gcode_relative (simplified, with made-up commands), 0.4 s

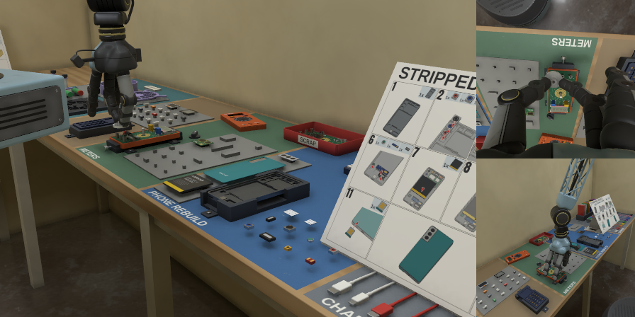R 553 176 90, 0 -1 -100, 34 94 -1, 14, tips 0 -21 176, 30 99 175, 0 16 178, -30 100 175. Camera -325 -747 390, 79 53 -32, 55 -83 -2

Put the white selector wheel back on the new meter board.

G91 G1 X71.4 Y-6.9 Z-6.7 A0.0 B0.0 C0.0 S0.0
